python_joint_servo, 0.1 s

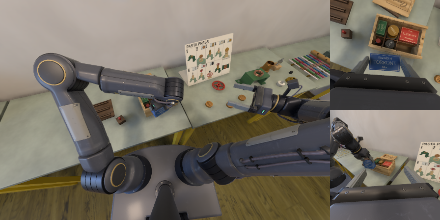R joints 48 -2 -15 115 54 98 49, 311 -332 274, 57 80 -21, 80 -59 -6, 110. L joints -8 46 64 110 111 -93 127, 358 -7 168, 37 22 -90, 50 -87 0, 91. Torso joints 492. Base. Camera 38 -7 650, 50 -5 -86, -9 -100 0
right.servo_j([0.840, -0.033, -0.264, 2.001, 0.951, 1.704, 0.862])
right.gripper.move(0.110)
left.servo_j([-0.143, 0.807, 1.125, 1.922, 1.940, -1.626, 2.211])
left.gripper.move(0.091)
torso.move(0.492)
base.move(0.000, 0.000, 0.000)

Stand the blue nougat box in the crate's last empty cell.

left.servo_j([-0.171, 0.855, 1.082, 1.762, 1.873, -1.631, 2.039])
left.gripper.move(0.089)
